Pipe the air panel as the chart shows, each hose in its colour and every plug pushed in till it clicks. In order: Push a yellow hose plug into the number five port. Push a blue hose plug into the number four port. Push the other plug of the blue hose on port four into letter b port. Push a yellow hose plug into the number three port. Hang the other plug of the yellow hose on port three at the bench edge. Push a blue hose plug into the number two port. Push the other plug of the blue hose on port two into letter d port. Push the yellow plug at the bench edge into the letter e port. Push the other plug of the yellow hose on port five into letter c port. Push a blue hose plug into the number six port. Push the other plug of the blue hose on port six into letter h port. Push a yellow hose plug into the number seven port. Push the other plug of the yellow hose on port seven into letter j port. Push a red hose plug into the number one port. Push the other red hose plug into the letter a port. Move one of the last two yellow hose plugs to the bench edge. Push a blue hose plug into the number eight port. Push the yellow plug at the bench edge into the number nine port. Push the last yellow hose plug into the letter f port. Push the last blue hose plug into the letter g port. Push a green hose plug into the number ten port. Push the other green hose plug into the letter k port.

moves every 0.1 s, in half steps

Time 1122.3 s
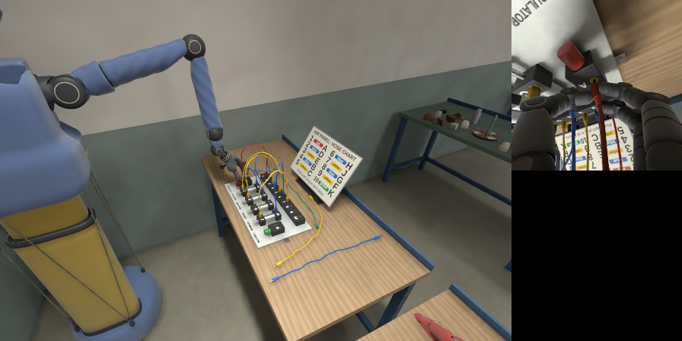C534 R479730574556581515509476597005t500484659i515513660m485509659e421547582

Rt500502499
Rt500503499i500496498m500499500
hold
R501498499t500506497i500494497m500497498
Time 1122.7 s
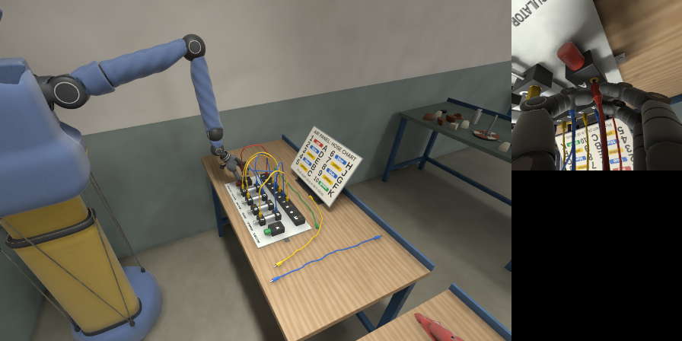C534 R479730574556581515509476597005t500484659i515513660m485509659e421547582

R504498499t500509495i500491495m500495497
Rt500511493i500489494m500494496
R501496499t500507496i500491496m500498499
R500498500t500504498i500493497m500502502
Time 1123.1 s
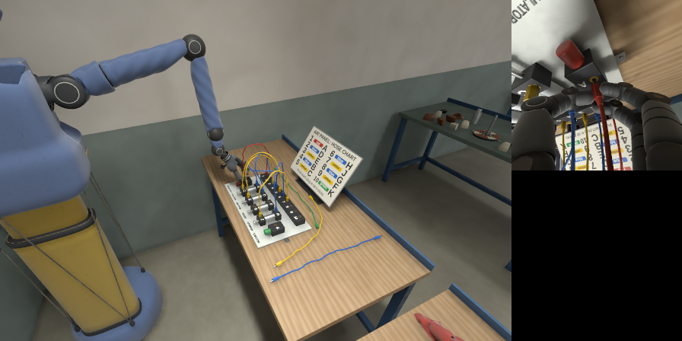C534 R480730574556581515509476597001t500485659i515513661m485504656e421548582

R499502499m500503502
R499508499
R499510499
R499508499t500505497i500492496
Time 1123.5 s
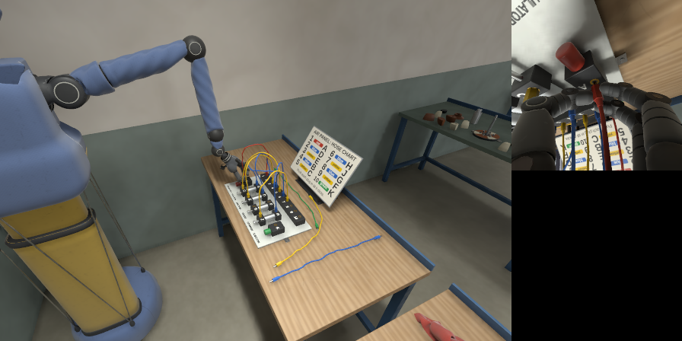C534 R479731574556581515509476597002t500485659i515513660m485506658e422549582

Rt500506497i500491496m500499499
Rt500507496i500491495m500498498
Ri500490495m500497498
Rt500508496i500489495
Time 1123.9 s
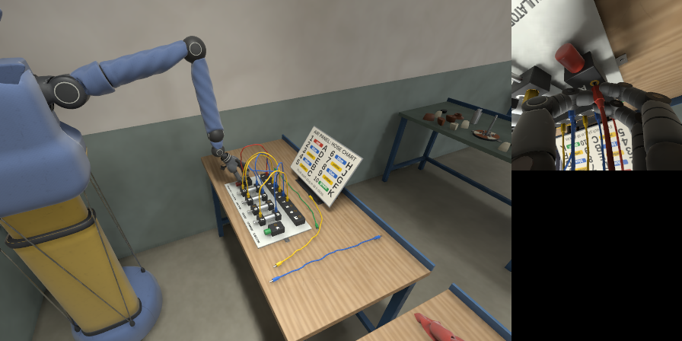C534 R479732574556581515509476597000t500486658i515513660m485504656e422549582

Rm500498499
Rt500508496i500488494m500497499
Ri500487494
hold
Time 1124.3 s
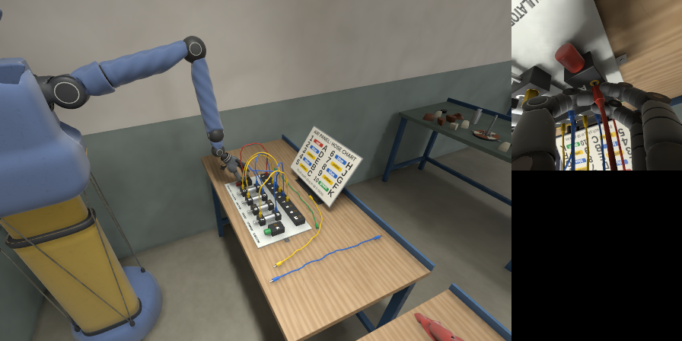C534 R479732574556581515509476597000t500487658i515513660m485502656e422549582

hold
hold
hold
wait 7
Rt500507497i500486492
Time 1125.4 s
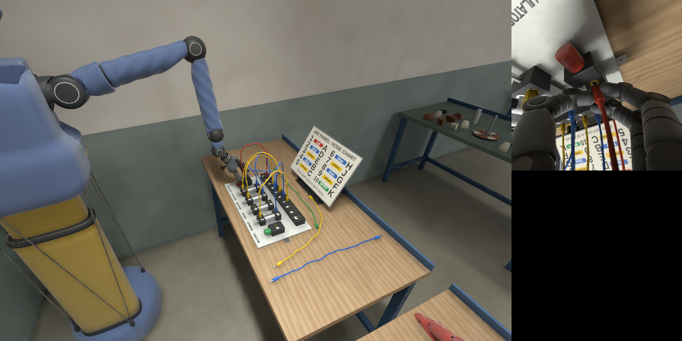C534 R480732574556581515509476597000t500487658i515514661m485502656e422549582

hold
hold
hold
R501498499
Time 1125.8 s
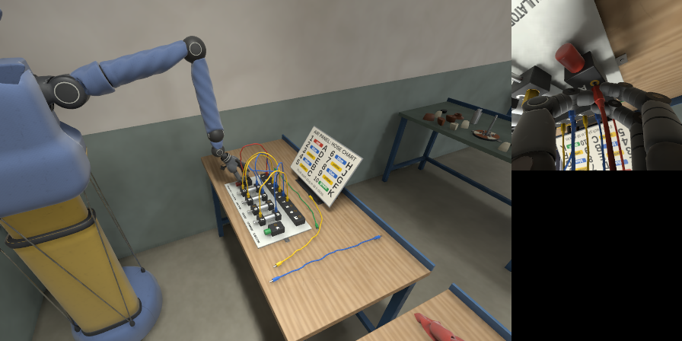C534 R479732574556581515509476597000t500487658i515513660m485502656e422549582

R504498499
R503502497
R500504497
R500508497
